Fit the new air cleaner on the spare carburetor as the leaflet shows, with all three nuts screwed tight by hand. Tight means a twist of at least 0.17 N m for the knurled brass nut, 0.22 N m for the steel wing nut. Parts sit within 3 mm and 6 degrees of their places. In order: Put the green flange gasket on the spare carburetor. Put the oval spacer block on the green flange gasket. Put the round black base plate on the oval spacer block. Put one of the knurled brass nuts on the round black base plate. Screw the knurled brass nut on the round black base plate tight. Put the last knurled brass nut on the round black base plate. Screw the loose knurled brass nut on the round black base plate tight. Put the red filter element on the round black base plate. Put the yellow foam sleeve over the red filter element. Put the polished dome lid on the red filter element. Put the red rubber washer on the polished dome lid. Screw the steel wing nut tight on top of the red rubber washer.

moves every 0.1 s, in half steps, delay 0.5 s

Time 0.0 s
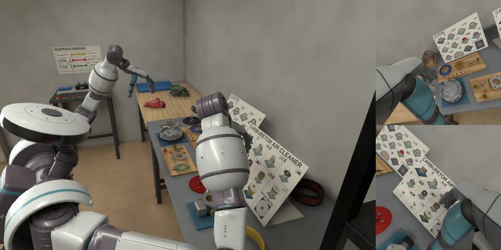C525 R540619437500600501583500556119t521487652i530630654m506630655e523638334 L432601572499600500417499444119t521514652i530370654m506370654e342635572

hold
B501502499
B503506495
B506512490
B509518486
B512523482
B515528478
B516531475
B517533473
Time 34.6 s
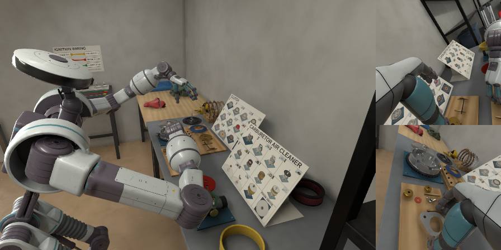C525 R487683536500600503529497596066t521515653i534602654m509600655e503648398 L496620595527594479426534557119t521514652i530370654m506370654e367633614

Ri500495500m500500499
Rm500502500
Ri500495500m500502500
hold
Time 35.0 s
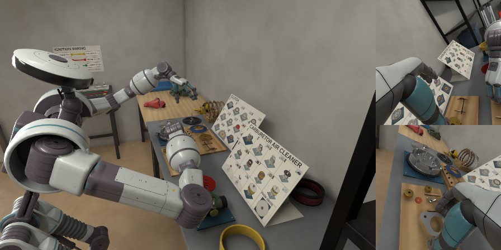C525 R487683536500600503529497596064t521514653i534601654m509595655e503648398 L495620595527594479426534558119t521514652i530370654m506370654e367633614

Ri500495500
Ri500495500
hold
Ri500499500
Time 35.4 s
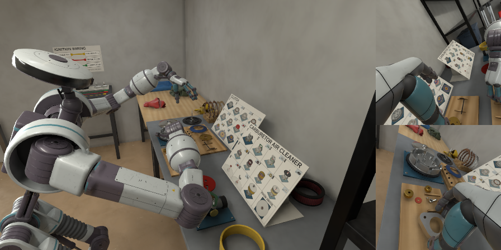C525 R487683536500600503529497596063t521513653i534600655m509594655e503648398 L495620595527594479426534558119t521514652i530370654m506370654e367633614

Rt500508500i500497500m500497499
Rt501515499i499494500m500493499
R501502497t501519498i499491499m500491498
R501494497i499490499
R500482500t500516498i500491499m500486497
R501470502t500516498
R500464500t501510499i500494500m500491499
R500456500t500507499i500493500m500495500
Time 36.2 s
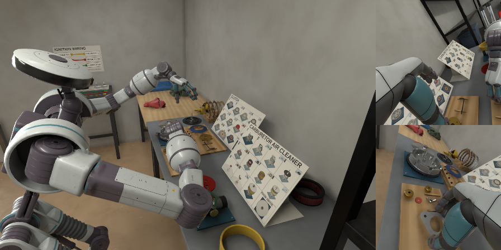C525 R487683536500600503529498596055t522519653i533596655m509594655e503648397 L495620595527594479426534558119t521514652i530370654m506370654e367633614

R500462500t500507499i499493500m500495500
R498482501t499494502i500502501m500502502
R500496500t499495502i501501501m500500502
Rt499498502i501498501m500499502
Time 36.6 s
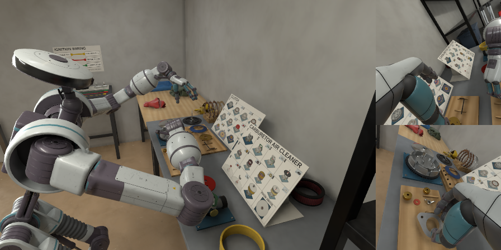C525 R487678535500600502529498596028t522535651i533587654m509580652e504644398 L496620595527594479426534558119t521514652i530370654m506370654e367633614

Rt500503501m500496501
Rt500505500i500494500m500495500
Rt500505500i500494500m500495500
Rt500505500i500494500m500495500
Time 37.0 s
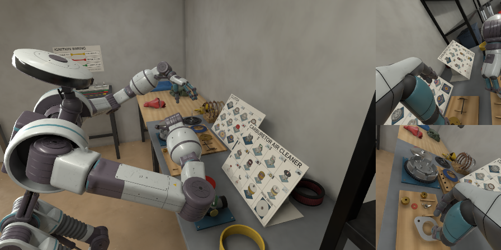C525 R487673535500600502529499596027t521534653i533585655m509579654e505642399 L496620595527594479426534558119t521514652i530370654m506370654e367633614

Rt500504500i500494500m500495500
Rt500504500i500494500m500495500
Rt500504500i500494500m500495500
Rt500499501i500502501m500495498
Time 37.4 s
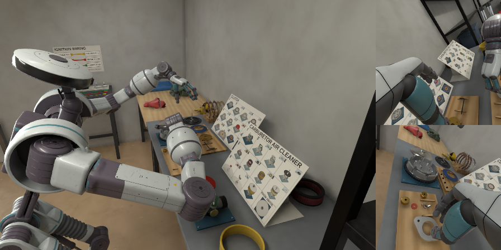C525 R487673535500600502529499596017t521539653i534578655m509573655e505641399 L496620595527594479426534558119t521514652i530370654m506370654e367633614

Rt499482503i499522504m498487485
Rt499461503i496541503m498482463
Rt500455500i492544499m499490448
Rt501464496i489535494m501501457
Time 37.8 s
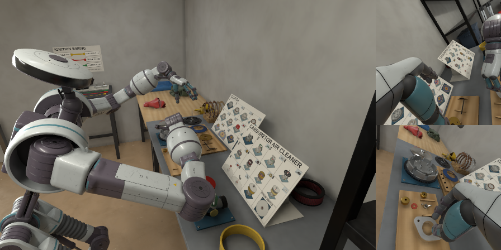C525 R487673535500600502529499596005t522544653i534571655m509567655e505641399 L496620595527594479426534558119t521514652i530370654m506370654e367633614

Rt501476495i493521494
Ri495512496m501503493
Rm501501497
hold
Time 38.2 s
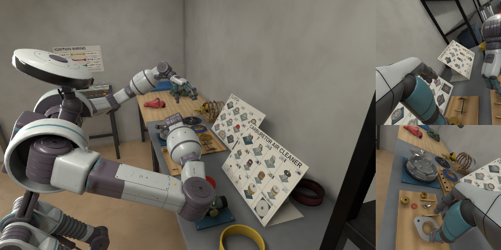C525 R487673535500600502529499596048t521510657i530609659m507548617e505641399 L496620595527594479426534558119t521514652i530370654m506370654e367633614

Rm500500499
Rt500504501i500499500
R498502501500508500500i500496501
R498504501500522500500t499506502i500498501
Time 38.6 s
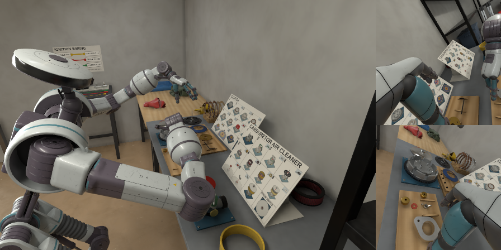C525 R487673535500600502529499596084t522487652i522628653m508554594e505641399 L496620595527594479426534558119t521514652i530370654m506370654e367633614

R498506501500530500500t500513502i500491503m500500498e493520516
R498508501500532500500t500504500i500493501m500500501 Le497494502
R498510501499532498500t500503500i500493501m500500501
R498506501499532498500t500500499i500498499m500500501
R498506501499532498500t500505499i500499498
